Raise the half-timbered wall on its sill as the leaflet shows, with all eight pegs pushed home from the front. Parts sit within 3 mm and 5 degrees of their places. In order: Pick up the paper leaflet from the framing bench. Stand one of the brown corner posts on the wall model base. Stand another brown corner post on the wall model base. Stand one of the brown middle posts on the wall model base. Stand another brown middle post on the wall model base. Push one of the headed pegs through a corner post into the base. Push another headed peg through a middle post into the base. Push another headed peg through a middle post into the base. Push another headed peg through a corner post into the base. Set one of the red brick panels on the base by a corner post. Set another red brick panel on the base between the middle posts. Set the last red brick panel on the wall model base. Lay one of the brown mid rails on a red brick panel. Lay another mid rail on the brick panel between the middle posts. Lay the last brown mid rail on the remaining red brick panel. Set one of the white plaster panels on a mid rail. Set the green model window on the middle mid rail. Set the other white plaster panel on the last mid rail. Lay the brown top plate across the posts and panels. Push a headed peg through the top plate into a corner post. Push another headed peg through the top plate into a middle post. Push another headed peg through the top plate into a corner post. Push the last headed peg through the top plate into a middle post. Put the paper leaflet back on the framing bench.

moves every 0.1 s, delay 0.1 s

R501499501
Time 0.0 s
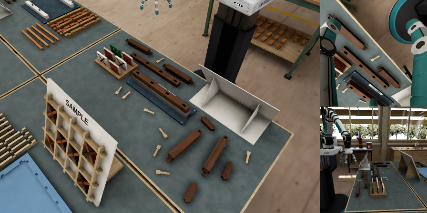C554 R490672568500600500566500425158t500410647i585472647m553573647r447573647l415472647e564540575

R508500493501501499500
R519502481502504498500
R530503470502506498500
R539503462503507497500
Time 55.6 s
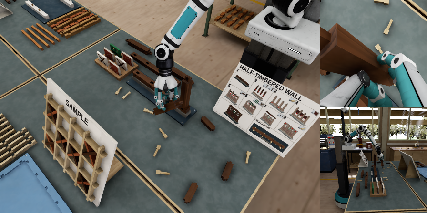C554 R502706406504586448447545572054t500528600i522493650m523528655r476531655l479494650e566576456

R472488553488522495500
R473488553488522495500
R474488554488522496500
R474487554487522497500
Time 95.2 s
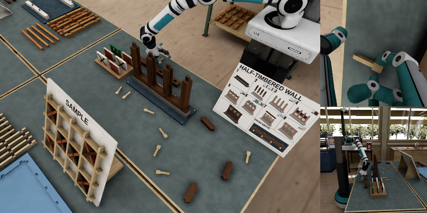C554 R492747528525594521404526496065t500422647i521493647m487483593r487518647l388464630e552620499

hold
hold
Ri494502500r504495500
Ri490503497r506491497
Ri490503496r506491496
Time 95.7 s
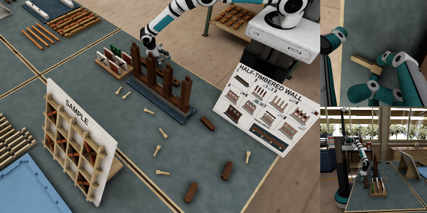C554 R492748528525594521404526496064t500422647i520493647m487483593r488517647l388464630e552621499

Ri489504494r507490494
Ri490503495r507491495
Ri490504495r507491494
Rr508492493
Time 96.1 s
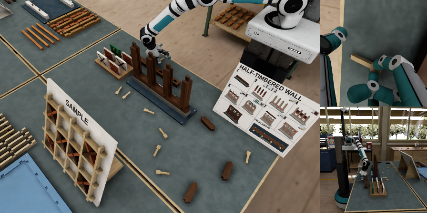C554 R492748528525594521404526496058t500422647i512495644m487483593r492509645l388464630e552621499

Ri491506494
hold
Rr508494494
Ri490506493
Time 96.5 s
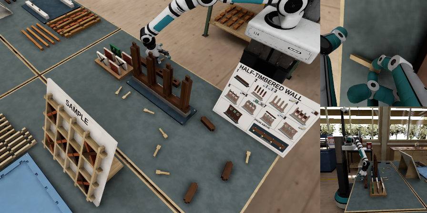C554 R492748528525594521404526496058t500422647i512494645m487483593r492508644l388464630e552621499

hold
R502497500
R502484499500499500500
R502472496499496500500
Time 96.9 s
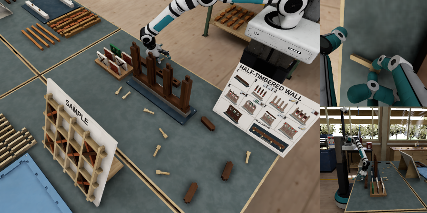C554 R493748528525594521404526496058t500422647i512494645m487483593r492508644l388464630e552621499

R505473484496482500500
R507481471493467500500
R504485466492461501500
R500487467492461503500
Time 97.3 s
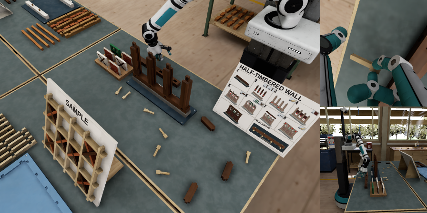C554 R494738521519596522408525469058t500422647i512494645m487483593r491509644l388464630e552605496

R499488465491462505500
R501490461491463507500
R507492457492464508500
R514494454493464509500
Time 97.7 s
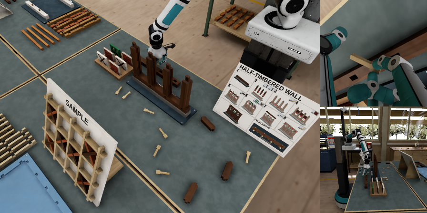C554 R493733505500599516441513421058t500422647i512494645m487483593r491509644l388464630e555591489

R524497454495463509500
R534500456497463509500
R543502461500464509500
R549503467503464508500
